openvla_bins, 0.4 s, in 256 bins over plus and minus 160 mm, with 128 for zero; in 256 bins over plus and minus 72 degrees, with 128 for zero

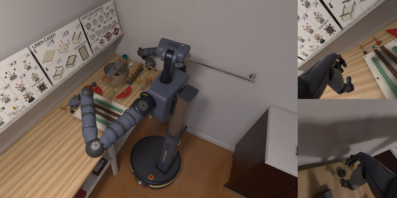R 10 -337 1897, -7 66 75, 95 -19 25, 46, tips 15 16 124, 24 77 125, 6 78 126, -10 40 66, -22 39 60. L -453 57 1200, -6 66 75, 94 29 -18, 20, tips 16 -23 106, 17 -71 107, 6 -44 74, -10 -40 66, -22 -39 60. Base. Camera 2090, 7 -66 -75

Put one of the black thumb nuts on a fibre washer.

126 139 141 128 128 128 95 128 135 127 128 125 127 128 124 127 129 128 126 128 128 127 128 128 128 128 128 128 52 128 128 128 128 128 128 128 128 128 128 128 128 128 128 128 128 128 128
